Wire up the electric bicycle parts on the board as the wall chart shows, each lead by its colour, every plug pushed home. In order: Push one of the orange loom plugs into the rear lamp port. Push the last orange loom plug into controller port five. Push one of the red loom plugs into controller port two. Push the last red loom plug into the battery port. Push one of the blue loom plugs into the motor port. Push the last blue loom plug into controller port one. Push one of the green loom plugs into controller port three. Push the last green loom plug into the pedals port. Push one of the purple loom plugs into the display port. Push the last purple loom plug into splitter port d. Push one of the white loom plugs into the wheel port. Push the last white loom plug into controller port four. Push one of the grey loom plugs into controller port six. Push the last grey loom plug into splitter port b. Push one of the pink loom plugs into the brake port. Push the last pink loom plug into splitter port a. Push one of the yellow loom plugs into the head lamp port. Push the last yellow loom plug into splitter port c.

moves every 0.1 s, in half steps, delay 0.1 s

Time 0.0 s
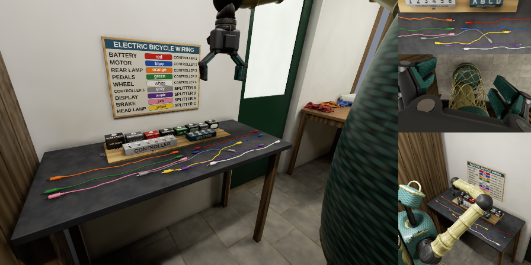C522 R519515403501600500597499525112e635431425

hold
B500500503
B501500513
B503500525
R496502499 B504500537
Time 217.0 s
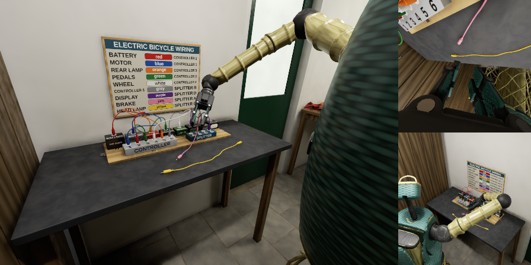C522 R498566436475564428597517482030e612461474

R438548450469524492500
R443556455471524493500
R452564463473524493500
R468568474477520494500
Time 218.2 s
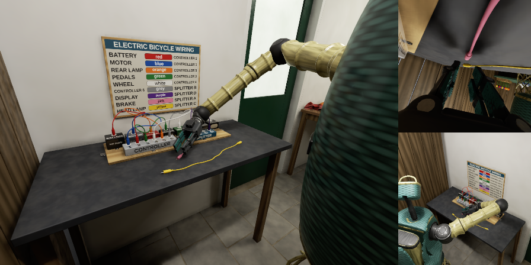C522 R483589424462544418591500458030e597486479

hold
R498510502500500500488
R497522506
R497526504
R498520500
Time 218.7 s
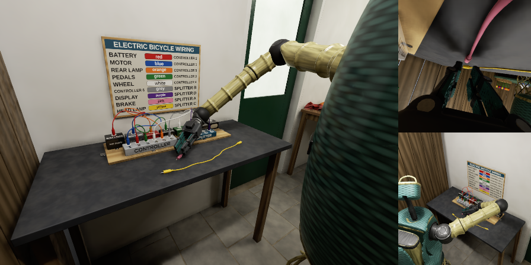C522 R483592425462544418591500458018e596489479

R498514500
R500510500
R500506498
hold
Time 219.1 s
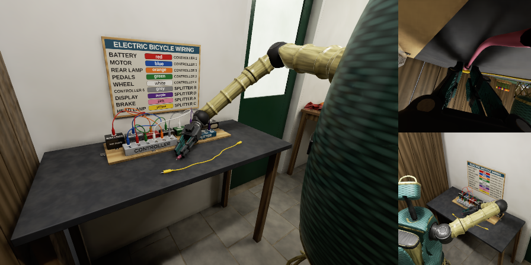C522 R483595425462544418591500458018e595490479

R500502498500500500481
hold
hold
hold
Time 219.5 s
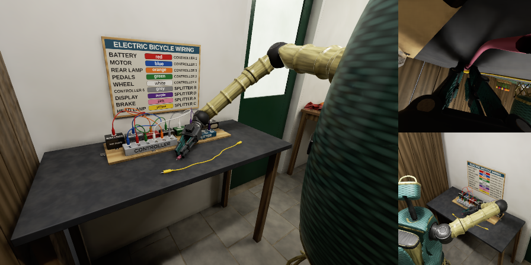C522 R483595425462544418591500458012e595490479

hold
hold
R498486500
R500468500502498500500
R505448505512494500500
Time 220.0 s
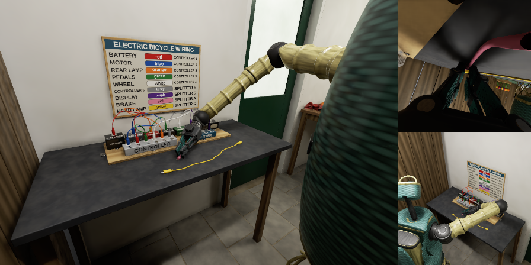C522 R483593425462544418591500458011e596488479

R510440510524490502500
R516446515532486502500e507414483
R521458520535482500500
R524470525535482500500
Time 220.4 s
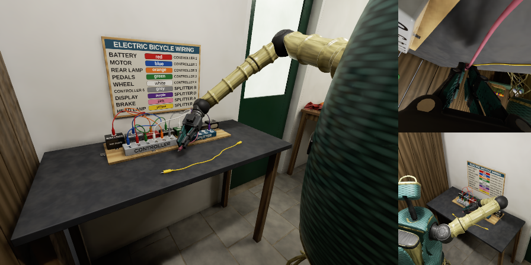C522 R485583428466555424593507464011e598475477

R524478527536482500500
R526482525536482500500
R528486525536482500500
R528490525536482500500
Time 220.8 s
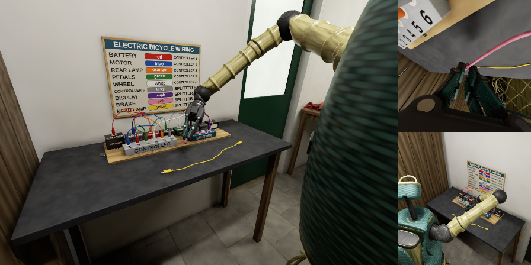C522 R491578434475573436597516479011e598459472

R528494525536482500500
R528496525536482500500
R528496525538482501500
R528496523538482501500e478430453
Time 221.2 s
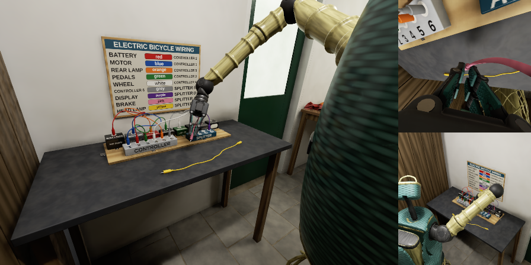C522 R497577439480587454598520496011e595444464

R528498525536484500500e474432451
R526500527536484502500
R523502529536482502500
R519502530536482500500
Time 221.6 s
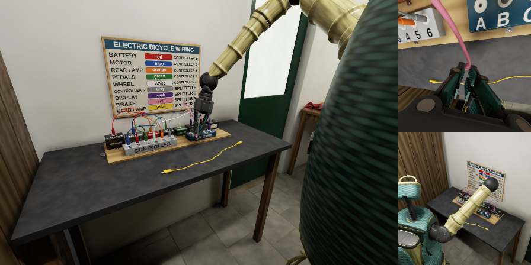C522 R503576445483596476597521514011e591430454

R515502531536484500500
R509504532538484501500
R502506533536484500500
R493506527534486502500e390466399
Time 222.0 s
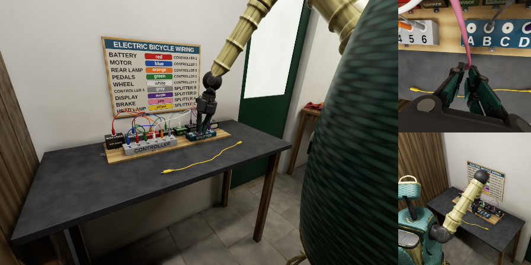C522 R506577453483598503593515533011e571415434

R488506524530486501500e383480394
R486506522528488501500
R484506522526488501500
R482506519526488501500
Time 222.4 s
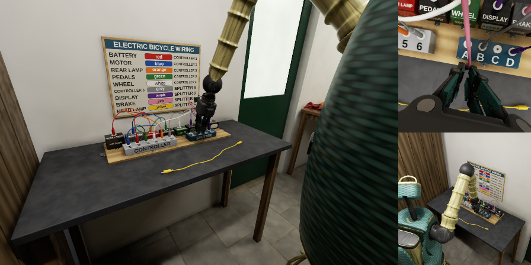C522 R504578459481596520590509543011e552412417

R479506529524490502500e388530397
R473506540520492502500e415536430
R475504540514494500500e449530469
R482504531e480518496
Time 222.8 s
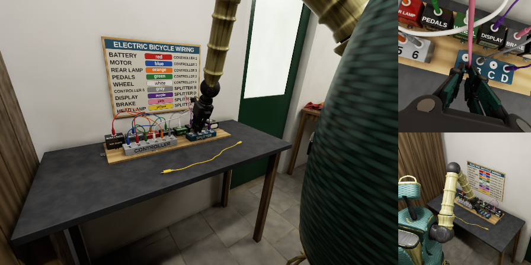C522 R499579465478591534586502551011e531417398

R491500519e497508508
Re499502504
R498498502
hold
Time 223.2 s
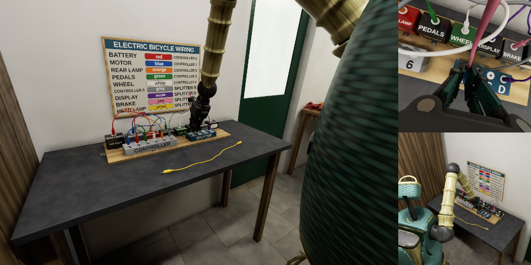C522 R497579470477590536585500552011e529419399

hold
hold
hold
R500500498
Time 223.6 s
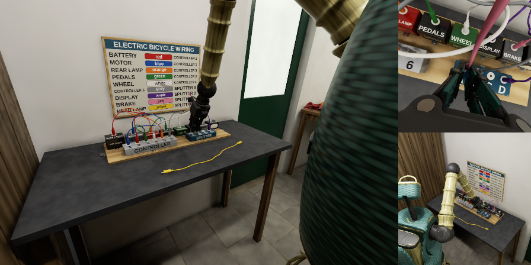C522 R497579470477590537585500552011e529419399

R498500498502500500500
R498502498504500499500
R497504495505500497500
R495504495505500497500
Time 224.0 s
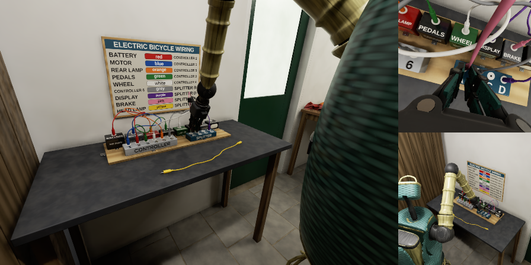C522 R496580469478590538585498552011e525421395

R496506497504500499500
R500508498
R500510498
R500510500
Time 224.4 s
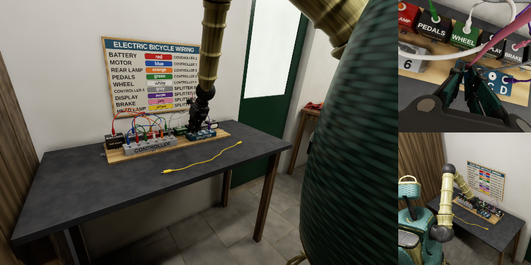C522 R496581469479589540585497552011e522423392

R500512500
R502514500496502497500
R502514500489502492500
R502512500482500489500
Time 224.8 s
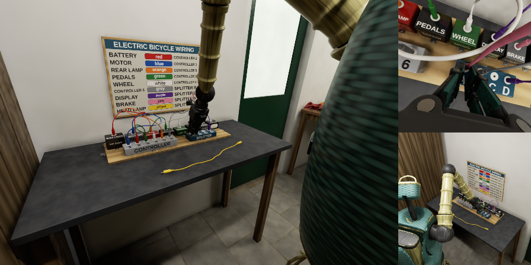C522 R496583469479590539585497552011e520425392

R502510500482500489500
R502514500487500494500
R502518498492500497500
R502520498
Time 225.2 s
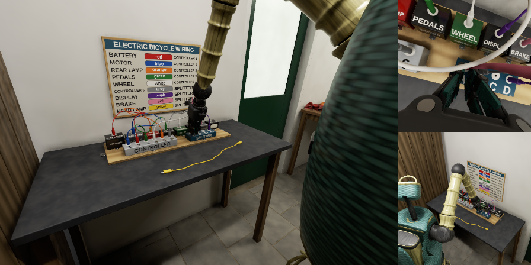C522 R496584469484594531585497552011e533421409

R502522498
R502526498
R502530498
R500502500496500497500
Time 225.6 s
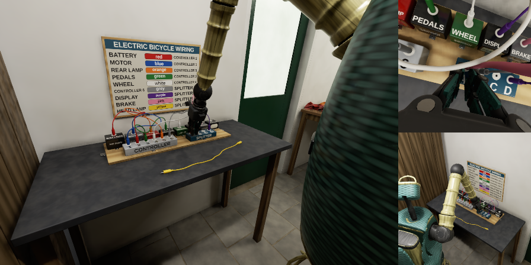C522 R496584469483593532585497552011e532422408

hold
hold
hold
hold
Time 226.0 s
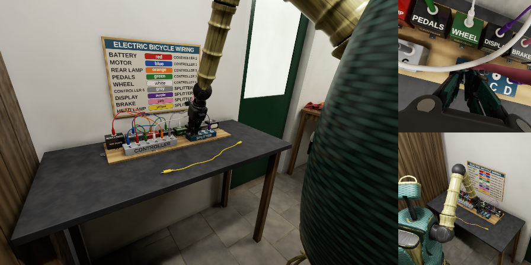C522 R496584469484594531585498552011e534421409

hold
R502500500496500497500
R502498500
hold
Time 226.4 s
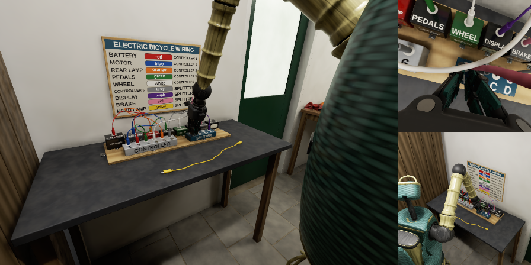C522 R496584469485594530585497552011e535421410

hold
R502498498500500500510
hold
hold
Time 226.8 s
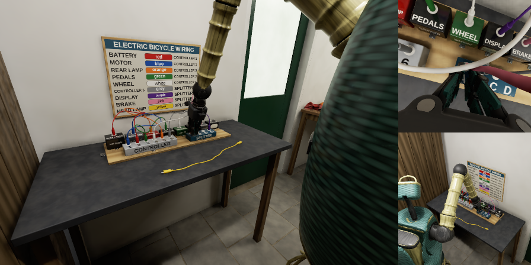C522 R496584469485594529585498552022e537421412

hold
R499492496
R501478492
R509454485501498496500
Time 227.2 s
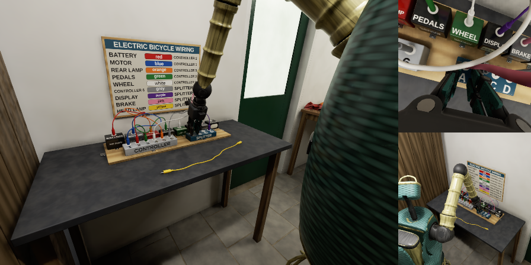C522 R496582468485594529585497552021e538419411

R512428478499494492500
R514420476499488486500
R514428480496482477500
R516442480495478471500
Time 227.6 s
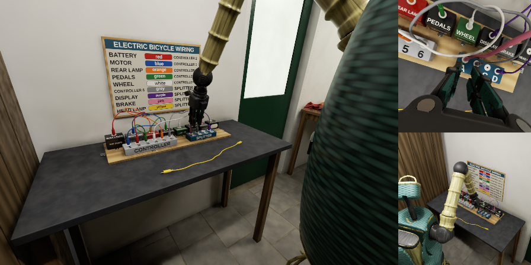C522 R499567464492596528580489559022e553408412

R516448478495476469500e562482529
R517456473495476469500
R522466465495476469500
R529480464495476469500
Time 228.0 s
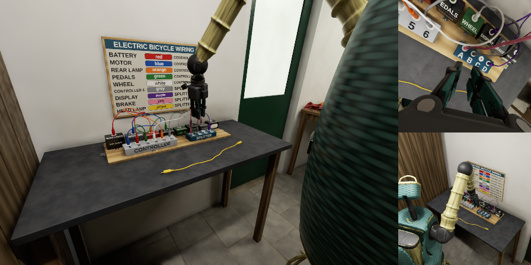C522 R502558459507597525567477571022e562405416

R534494467493478468500
R541504475493478468508
R545510486495476469500
R549512497495476469500e486514510
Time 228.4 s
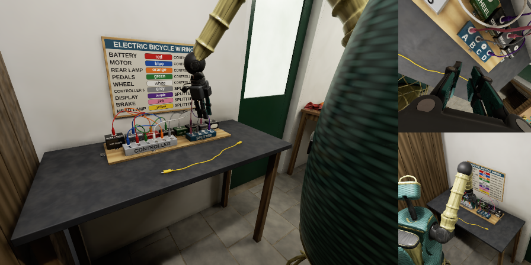C522 R510557453525594524547467582029e562405415

R548514504495476469500e485518514
R547514510495476469500e480518511
R549516513495476469500e474520508
R547516512495476469500e473520505
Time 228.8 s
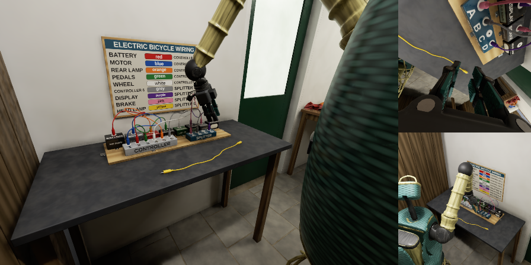C522 R521560454541587526523462590030e559408417

R544514514495476469500e469522503
R544514514497476469500e467522502
R544516514497478469500e465522500
R544518514495478469500e464524500
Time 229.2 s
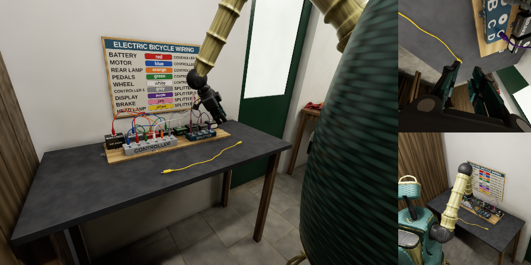C522 R531563457555577532498463593030e553412418

R544516514495476469500e462524497
R545516512497476469500e460526495
R543518512497476469500e458528495
R541522511495476471500e456532494
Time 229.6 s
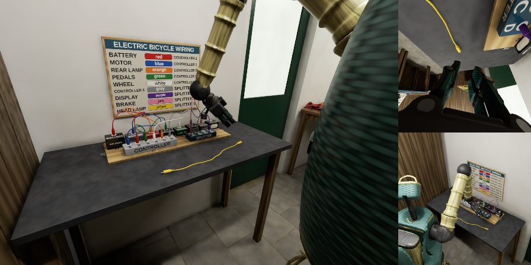C522 R540566460565564540474469592029e546417418

R540524513495476471500e452536494
R541526511497476469500e450542493
R537528511497476469500e446548493
R533534508495476471500e444554494
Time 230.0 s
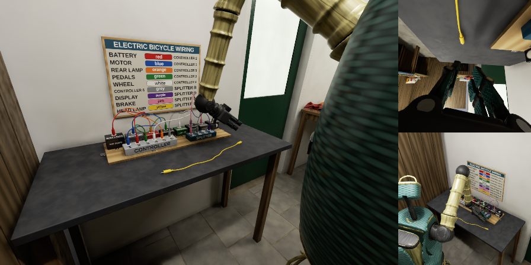C522 R549572463570551550453481586030e536425417

R529540507495476471500e440562493
R523546506497478473500e440570495
R516554503496482475500e443576498
R508550501497486483500e457566502
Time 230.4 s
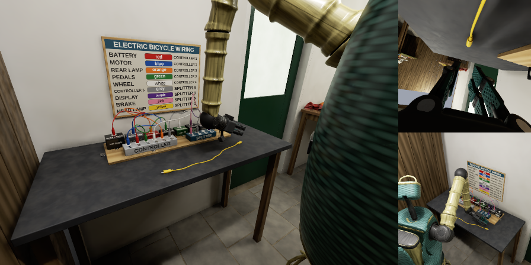C522 R555581465571537560437496577030e524438416

R502540498
R500522498500498498500
hold
hold
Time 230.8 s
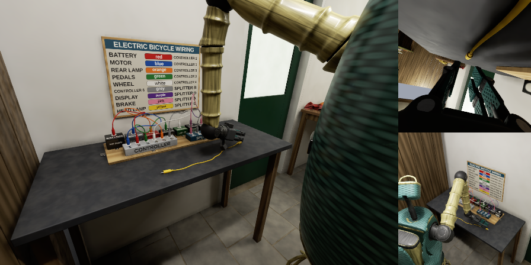C522 R555588465570534563433501574030e517449417

hold
hold
hold
R500510498500502502489
R502522498
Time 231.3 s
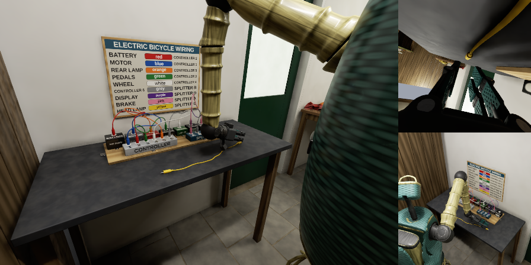C522 R555588465570534563433500574030e517449417

R502524498
R502522498
R500516498
R500510500
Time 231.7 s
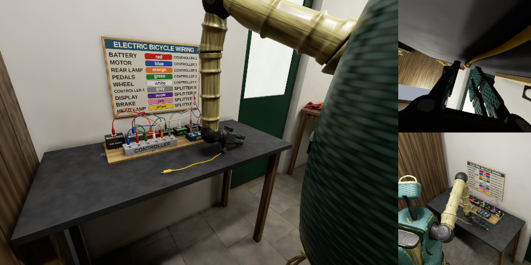C522 R556593465570534562434500575029e515453418

R500506500
hold
R500504500500500500491
R500504500500500500491
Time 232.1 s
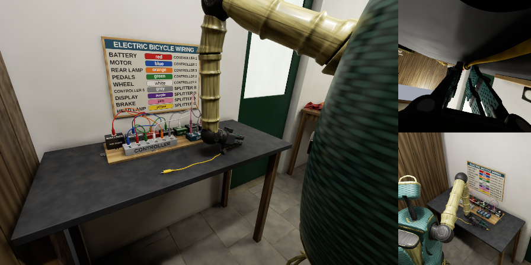C522 R555594465570534562434500575012e514455418

R500504500500500500494
R500504500500500502494
R500502500500500502494
Re506500509
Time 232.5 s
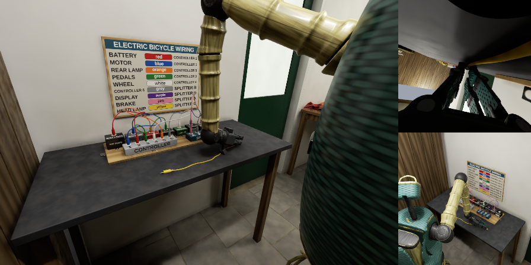C522 R555594465570534563434499575011e514455418

hold
hold
hold
R500488500
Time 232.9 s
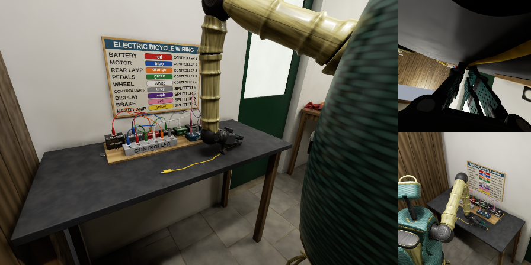C522 R555594465570534563434499575011e515455419

R500470500500502502500
R500454502500510512500
R497450504502518521500
R497456508503522527500e564428519
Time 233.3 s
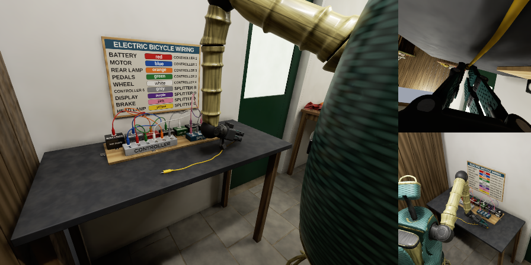C522 R555587465571538559437495578011e518448418

R496464509505524529500e567438524
R492470509505524529500
R492472509505524529500
R490474510505524529500
